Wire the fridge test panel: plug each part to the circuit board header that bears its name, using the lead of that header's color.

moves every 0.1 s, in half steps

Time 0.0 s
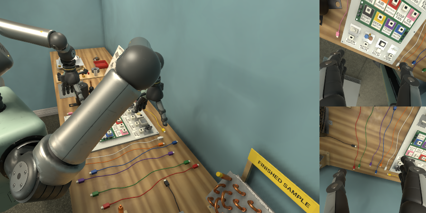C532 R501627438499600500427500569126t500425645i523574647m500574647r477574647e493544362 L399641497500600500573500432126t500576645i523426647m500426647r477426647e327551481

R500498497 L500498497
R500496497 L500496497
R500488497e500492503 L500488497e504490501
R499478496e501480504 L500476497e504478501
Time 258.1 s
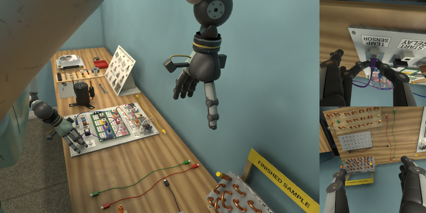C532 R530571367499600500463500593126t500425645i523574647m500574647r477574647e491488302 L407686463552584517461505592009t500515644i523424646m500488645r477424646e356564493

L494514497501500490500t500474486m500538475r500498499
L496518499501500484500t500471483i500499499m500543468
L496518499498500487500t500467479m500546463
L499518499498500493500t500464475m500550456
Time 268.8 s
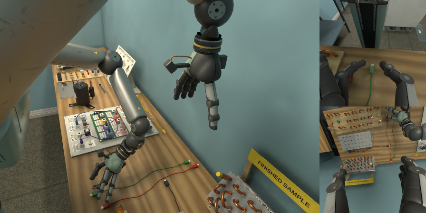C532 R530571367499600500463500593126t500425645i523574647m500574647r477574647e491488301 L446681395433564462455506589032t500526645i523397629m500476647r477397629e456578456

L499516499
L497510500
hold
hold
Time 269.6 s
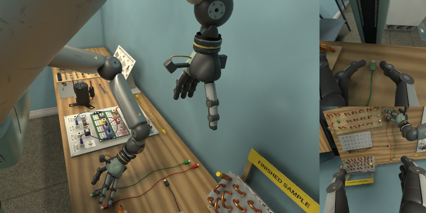C532 R530571367499600500463500593126t500425645i523574647m500574647r477574647e491488301 L447688395434564461454506588032t500526645i523397629m500476647r477397629e456582453

L503540500500494500500
L501534501
L500526500
L499520499
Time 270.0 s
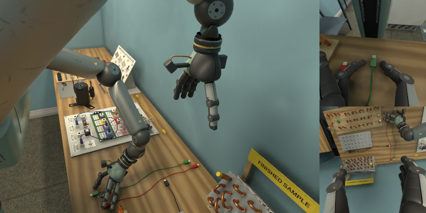C532 R530571367499600500463500593126t500425645i523574647m500574647r477574647e491488301 L448697395435564459452506587032t500526645i523397629m500476647r477397629e456587449

L499516499
L497508500
hold
hold
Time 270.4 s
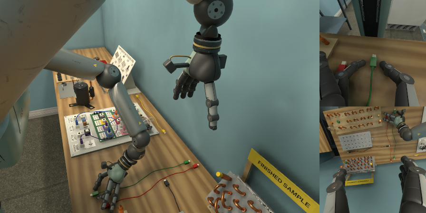C532 R530571367499600500463500593126t500425645i523574647m500574647r477574647e491488301 L448697395434564460452506587032t500525644i523397629m500476647r477397629e456588447

hold
Lt500497500m500504500
L500504500t500494500m500507500
Lt500491500m500510500
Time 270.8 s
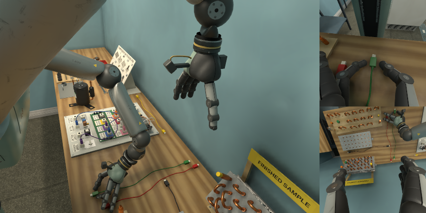C532 R530571367499600500463500593126t500425645i523574647m500574647r477574647e491488302 L448697395434563460452505587026t500524645i523397629m500480647r477397629e456588447

Lt500489500m500505500
L500504497m500505500
Lt500494500m500505500
Lt500494500
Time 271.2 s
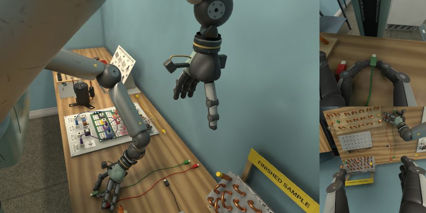C532 R530571367499600500463500593126t500425645i523574647m500574647r477574647e491488302 L448697395434564460452505587014t500518645i523397629m500486647r477397629e456588447

Lt500486495i500502502m500519492r500501501
Lt500471485i500505504m500538475r500504503
Lt500464477i500506505m500546462r500507506
Lt500469482i500506505m500540471r500506505
